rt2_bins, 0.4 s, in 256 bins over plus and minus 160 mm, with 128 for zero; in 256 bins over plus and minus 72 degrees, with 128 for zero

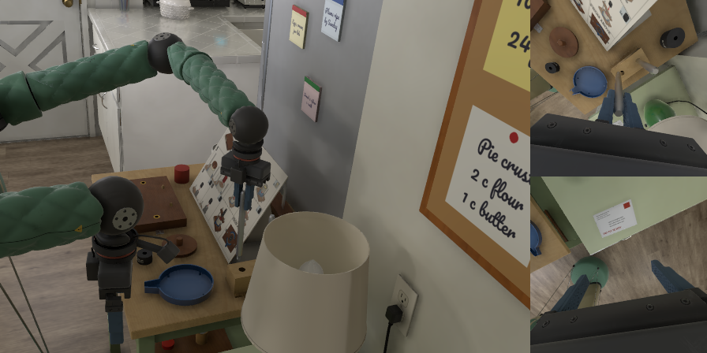R 497 -550 303, 0 0 -100, 0 -100 0, 110. L 766 -140 253, 0 0 -100, 80 -60 0, 15. Base. Camera 563 -1276 968, 19 86 -48, 98 -17 9

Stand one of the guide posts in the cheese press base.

0 128 129 129 128 128 128 0 83 191 137 127 128 178 255 128 128 128
